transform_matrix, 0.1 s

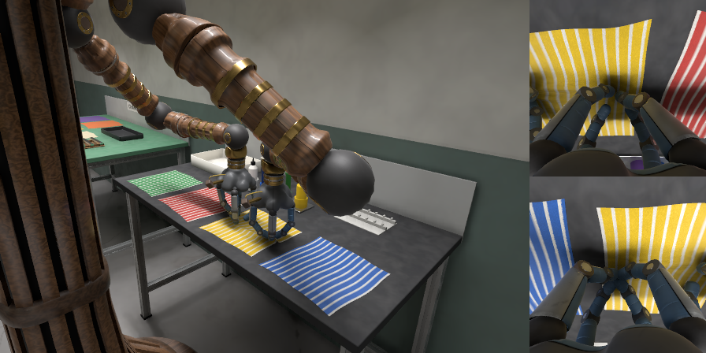R 442 -216 16, 0 1 -100, 71 70 1, 0, tips 0 -10 172, 12 0 169, -1 3 168, -14 1 171. L 443 -44 21, -1 -1 -100, -70 72 0, 20, tips 0 7 179, 20 -1 182, 0 -33 178, -34 0 179. Base. Camera -211 -835 529, 67 67 -33, 71 -70 2
right matrix: -0.700 0.714 0.002 0.442 0.714 0.700 0.006 -0.216 0.003 0.005 -1.000 0.016; gripper: 0.000; thumb: 0.000 -0.010 0.172; index: 0.012 0.000 0.169; middle: -0.001 0.003 0.168; ring: -0.014 0.001 0.171
left matrix: -0.716 -0.698 -0.012 0.443 -0.698 0.716 -0.012 -0.044 0.017 0.000 -1.000 0.021; gripper: 0.020; thumb: 0.000 0.007 0.179; index: 0.020 -0.001 0.182; middle: 0.000 -0.033 0.178; ring: -0.034 0.000 0.179
base: 0.000 0.000 0.000

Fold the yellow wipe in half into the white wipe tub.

right matrix: -0.700 0.714 0.001 0.443 0.714 0.700 0.003 -0.216 0.002 0.003 -1.000 0.016; thumb: 0.000 0.006 0.161; index: -0.008 0.000 0.156; middle: 0.000 -0.016 0.154; ring: 0.010 0.000 0.154
left matrix: -0.714 -0.700 0.000 0.446 -0.700 0.714 0.003 -0.040 -0.002 0.002 -1.000 0.015; gripper: 0.015; thumb: 0.000 0.002 0.180; index: 0.007 0.000 0.178; ring: -0.033 0.000 0.178
